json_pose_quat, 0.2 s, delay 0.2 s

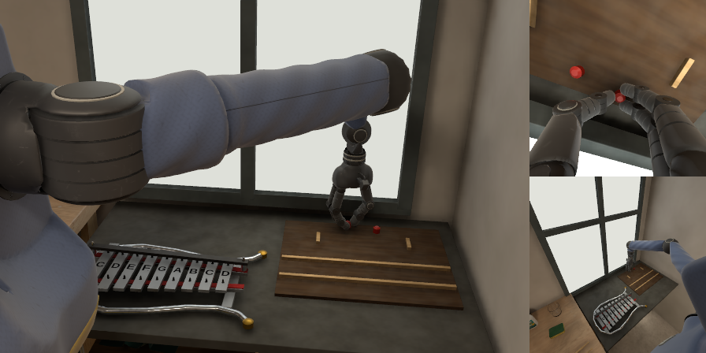R 910 -588 35, 0 0 -100, -35 94 0, 6, tips 0 -15 176, 15 13 178, -15 14 178. Base. Camera -580 -538 827, 90 11 -41, 13 -99 2
{"arm": {"position": [0.910, -0.588, 0.035], "rotation": [0.001, -0.177, 0.984, 0.000], "gripper": 0.006, "thumb": [0.000, -0.015, 0.176], "index": [0.015, 0.013, 0.178], "middle": [-0.015, 0.014, 0.178]}, "base": [0.000, 0.000, 0.000]}

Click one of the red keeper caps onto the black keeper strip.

{"arm": {"position": [0.886, -0.539, 0.088], "rotation": [0.002, -0.282, 0.959, 0.000], "gripper": 0.000, "thumb": [0.000, -0.009, 0.174], "index": [0.015, 0.009, 0.176], "middle": [-0.015, 0.008, 0.176]}}
